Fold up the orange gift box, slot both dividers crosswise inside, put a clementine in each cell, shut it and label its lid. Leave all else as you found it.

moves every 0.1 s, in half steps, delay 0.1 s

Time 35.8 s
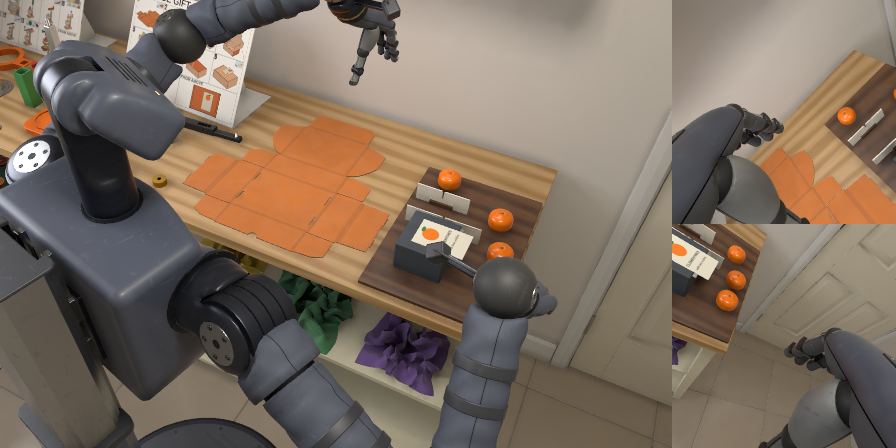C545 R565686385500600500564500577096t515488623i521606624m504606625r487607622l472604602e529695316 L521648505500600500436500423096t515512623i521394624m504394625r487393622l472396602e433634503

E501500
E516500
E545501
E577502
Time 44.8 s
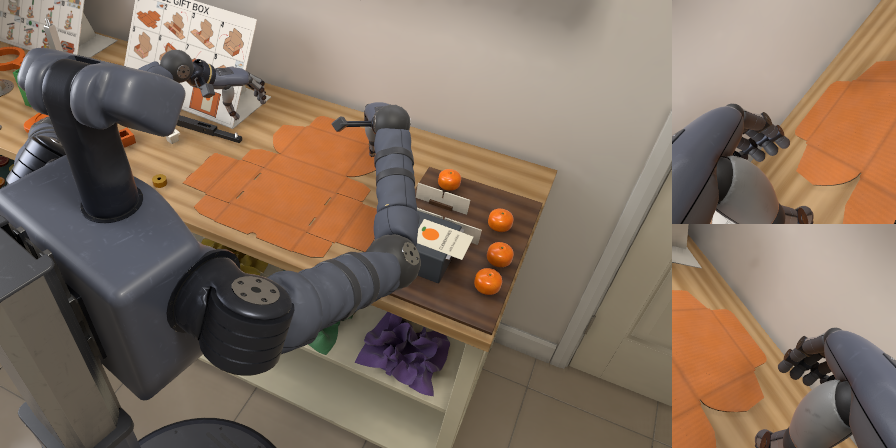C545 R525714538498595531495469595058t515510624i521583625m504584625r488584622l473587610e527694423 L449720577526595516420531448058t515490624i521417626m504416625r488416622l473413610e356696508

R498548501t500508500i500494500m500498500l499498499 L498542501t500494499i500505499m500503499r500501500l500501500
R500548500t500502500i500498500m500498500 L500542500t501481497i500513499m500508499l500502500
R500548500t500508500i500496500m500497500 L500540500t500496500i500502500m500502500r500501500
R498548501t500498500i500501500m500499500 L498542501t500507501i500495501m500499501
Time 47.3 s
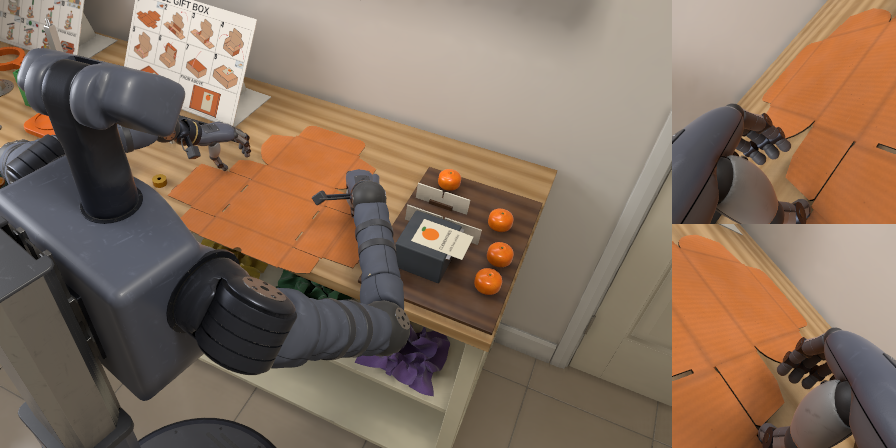C545 R514749521499595531495469595050t514515624i521580625m504580625r488581622l472582609e524716406 L438749560525595518420531448051t515486625i521420625m504420626r488419622l472417609e342702497

R460504436t501496500 L462504435
R464504439 L465504438
R473504453t501495500 L472502451498502501500
R483502468 L483502466
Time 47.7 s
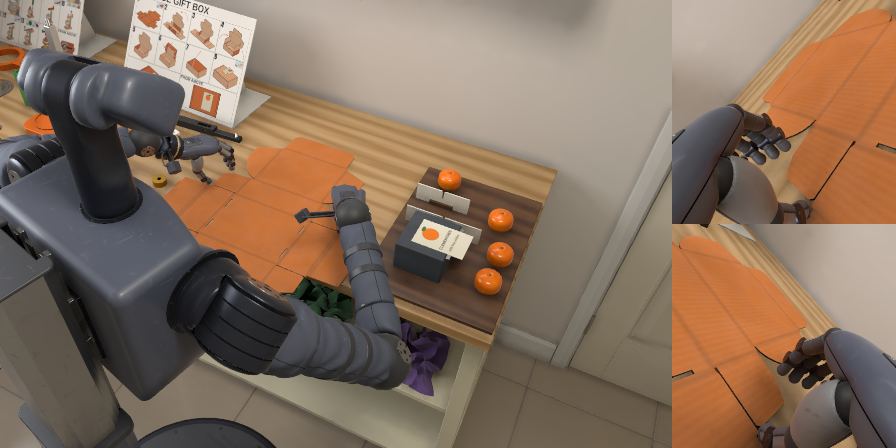C545 R506749508498595531495469595051t514514624i521580625m504580625r488581622l472582609e524723393 L430749546526595518420531448051t515486624i521420625m504420626r488419622l472417609e331695490

R492504484t502495500 L493502483t501504500
hold
hold
hold
R502484506 L502484506
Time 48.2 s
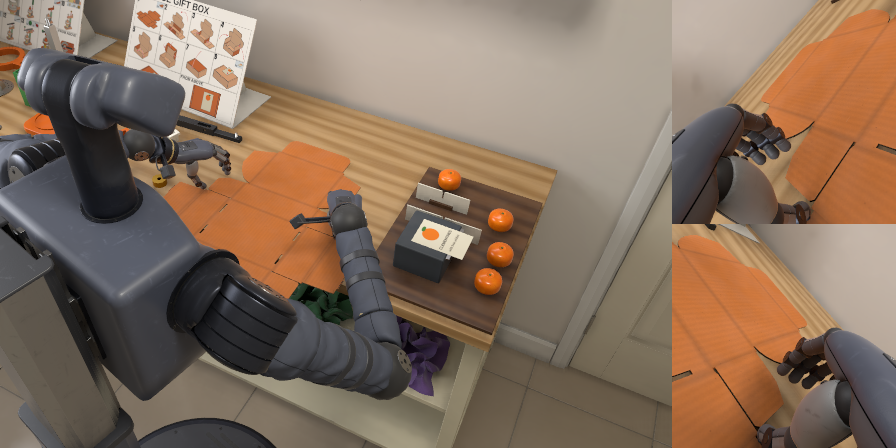C545 R505749505498595531495469595052t515513624i521580625m504580625r488581622l472582609e524724390 L429749543525595517420531449052t515487624i521420625m504420625r488419622l472417609e328692488

R506464515 L508464514
R511444522500500500500t500501500 L512446519t500499500
R512438521t499503500 L510438520t499497500
R511430522 L511430522
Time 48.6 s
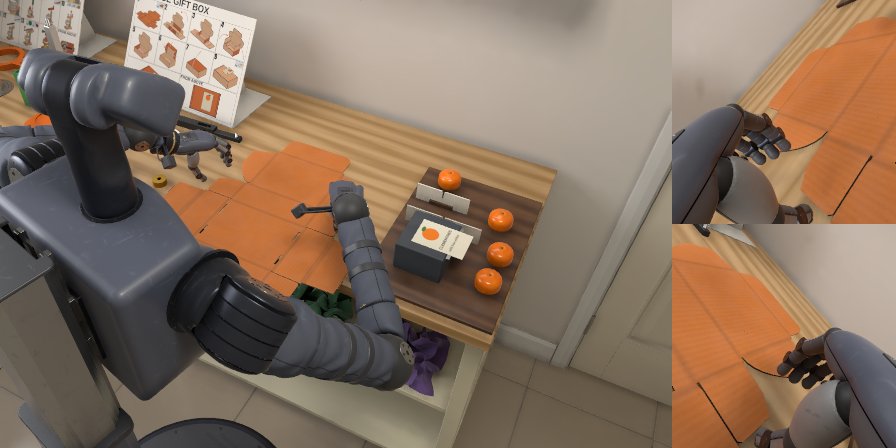C545 R506742507498595531495469595055t516510624i521580625m504580625r488581622l472582609e526722393 L430742546525595517420530449055t516490624i521420625m504420625r488419622l472417609e328688491

R510430520t499502500 L510430520
R504456511 L506458510t500499500
R501486504 L503486503
hold
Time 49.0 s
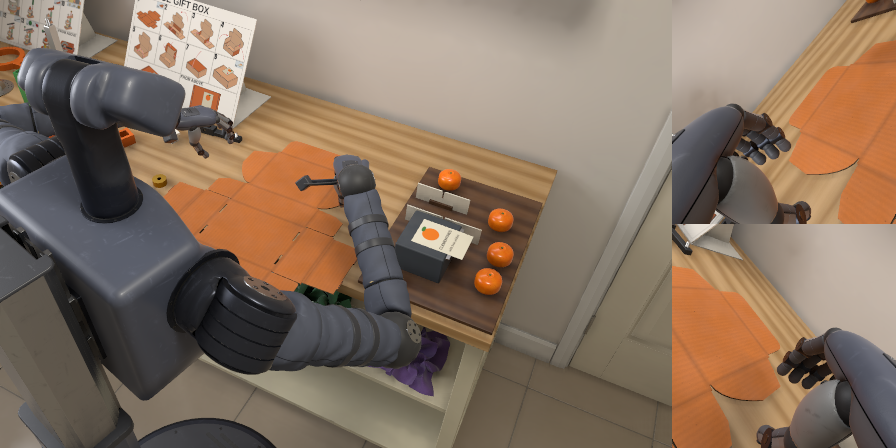C545 R508729511498595531495469595052t515513624i521580625m504580625r488581622l472582609e528716400 L432729550525595517420530449052t515487624i521420625m504420625r488419622l472417609e329681495

hold
B499500500
B490500500
B477500500
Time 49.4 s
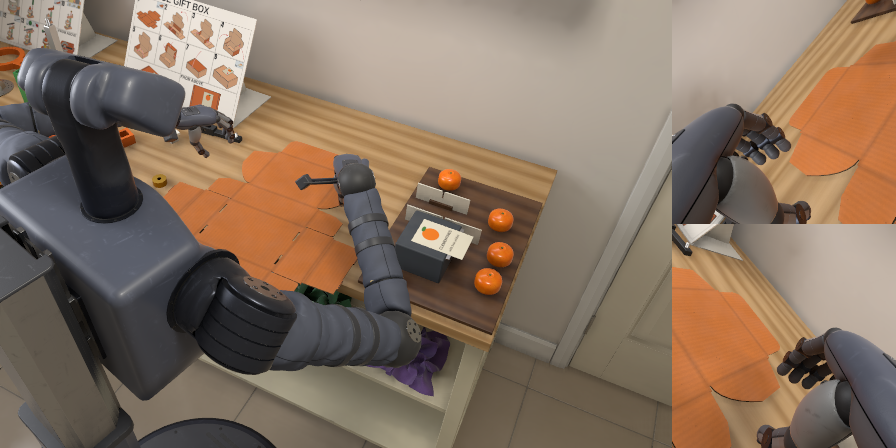C545 R508729511498595531495469595052t515513624i521580625m504580625r488581622l472582609e528716400 L432729550525595517420530449052t515487624i521420625m504420625r488419622l472417609e329681495

B467500500
B468500500
B479500500
hold
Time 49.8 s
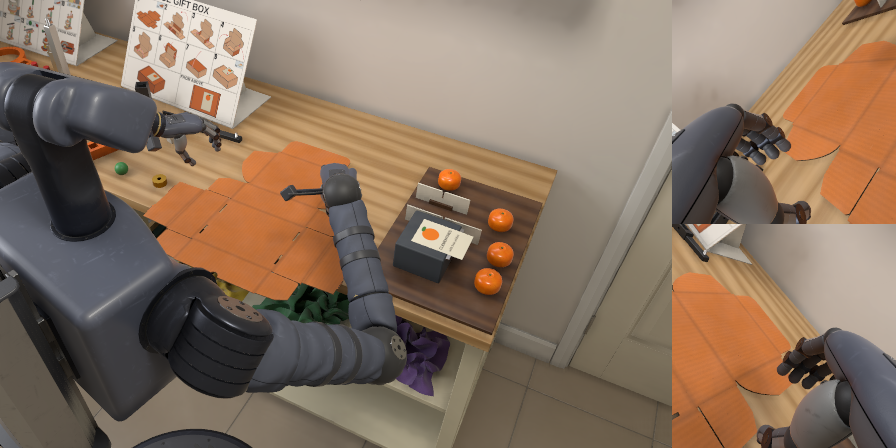C545 R499728501499595531495469595052t515513624i521580625m504580625r488581622l472582609e520716390 L424729540526595517420531449052t515487624i521420625m504420625r488419622l472417609e321681486

hold
hold
hold
hold
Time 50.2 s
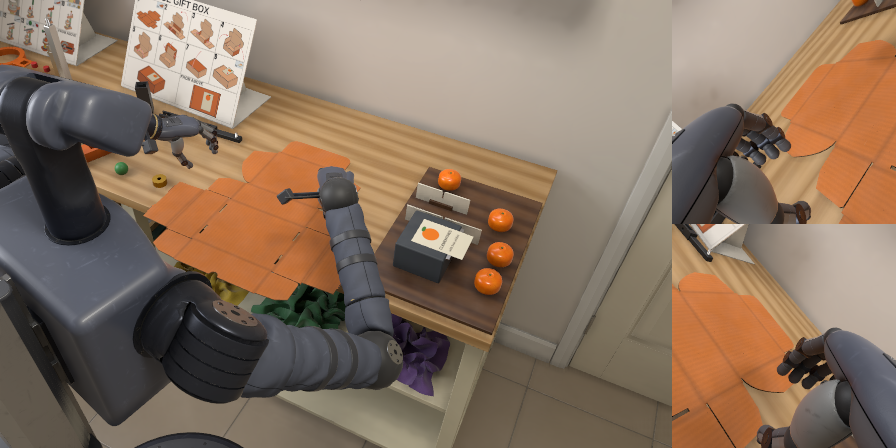C545 R499730501498595530495470595052t515513624i521580625m504580625r488581622l472582609e519716389 L424730540525595517420530449052t515487624i521420625m504420625r488419622l472417609e320681484

hold
hold
hold
hold
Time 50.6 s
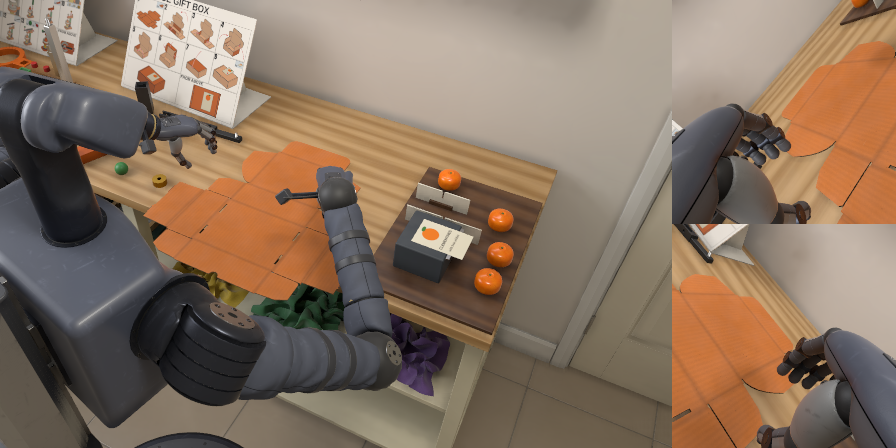C545 R499729501498595531495469595052t515513624i521580625m504580625r488581622l472582609e519716389 L423729539525595517420531449052t515487624i521420625m504420625r488419622l472417609e320681484

hold
Re514486499
Re535462497
Re548444496
